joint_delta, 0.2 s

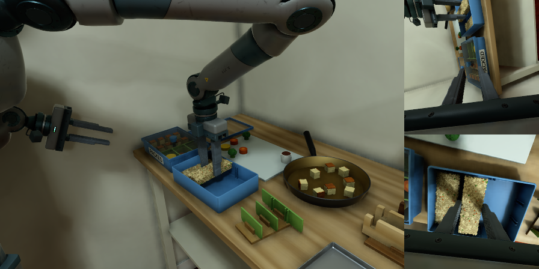R joints 47 84 -92 126 -124 58 100, 321 -466 57, 1 0 -100, -74 -67 0, 49. L joints -7 8 -42 131 21 -59 74, 376 -139 157, 42 -79 -45, -25 37 -89, 30. Torso joints 867. Base. Camera -441 -532 512, 91 10 -41, 7 -99 -9

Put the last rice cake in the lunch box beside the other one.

R493499495493495489474498 B500500500
